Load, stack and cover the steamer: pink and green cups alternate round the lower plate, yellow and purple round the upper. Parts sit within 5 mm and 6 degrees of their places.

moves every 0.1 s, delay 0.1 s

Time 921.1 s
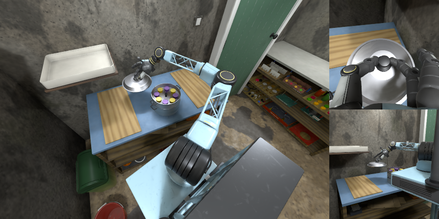C553 R443665462425566494488495599024t500475674i530595676m500522677r470595676e582623395

R559502489e540509471
R559502489e539510469
R559502489e536509469
R559503489e534509468
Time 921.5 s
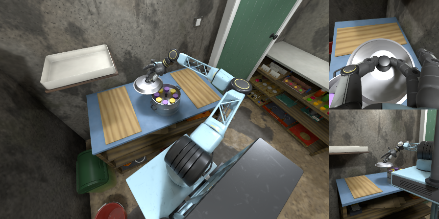C553 R467666457425566494488495599024t500475674i530595676m500522677r470595676e599627382

R559501489
R559502489
R556502490e527507468
R549501491
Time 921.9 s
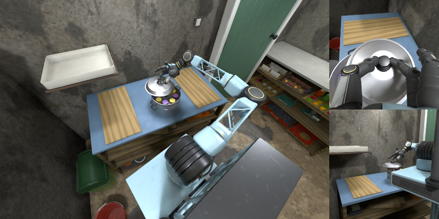C553 R491668453425566494488495599024t500475674i530595676m500522677r470595676e613630368

R537501493
R525501496
R514501498
R506500499
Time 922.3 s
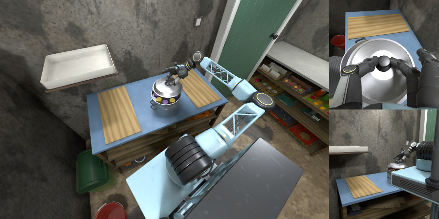C553 R505668450425566494488495599024t500475674i530595676m500522677r470595676e620632359

R502499499
hold
hold
hold
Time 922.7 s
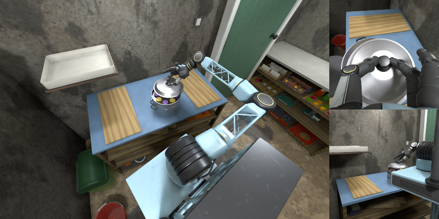C553 R506668450425566494487495599024t500475674i530595676m500522677r470595676e621631358

R497500494
R494500487501500500500e504503494
R491499479e508503488
R490499475502500499500e508500488
R491500477
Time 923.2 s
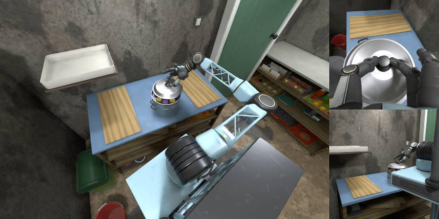C553 R503668444425566494487494599024t500475674i530595676m500522677r470595676e623631354

R493501483
R497504491
R498508495
R499510498
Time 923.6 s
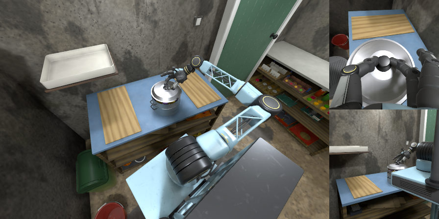C553 R501668438426567495487493599024t500475674i530595676m500522677r470595676e625631352

R500510499
R500509500
R500507500e500508499
R500505500e500507499
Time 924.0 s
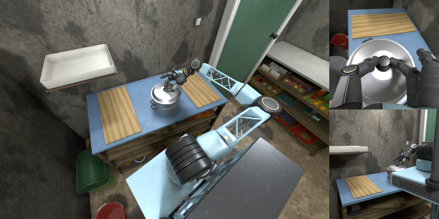C553 R501673438426567495487493599024t500475674i530595676m500522677r470595676e625634352

hold
hold
hold
R499501500t500514495m500476491
